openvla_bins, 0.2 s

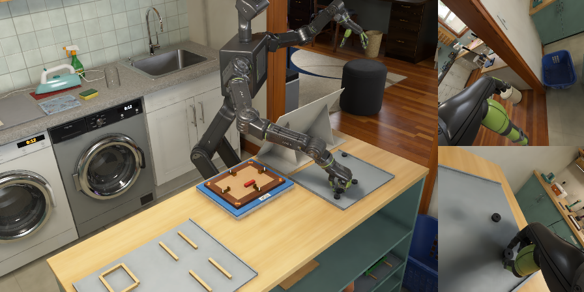R 477 171 1706, 5 86 50, 99 3 -14, 9, tips 15 30 124, 16 63 125, 7 44 71, -10 41 63, -21 40 57. L 703 -521 2259, 5 86 50, -94 -13 32, 96, tips 15 12 123, 21 -106 124, 4 -106 125, -13 -107 122, -28 -104 102. Base. Camera 1061, -6 -86 -50

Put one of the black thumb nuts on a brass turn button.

128 126 127 128 128 128 0 128 129 128 128 127 128 128 128 127 128 128 127 128 128 127 128 128 128 128 128 128 255 128 128 128 128 128 128 128 128 128 128 128 128 128 128 128 128 128 128
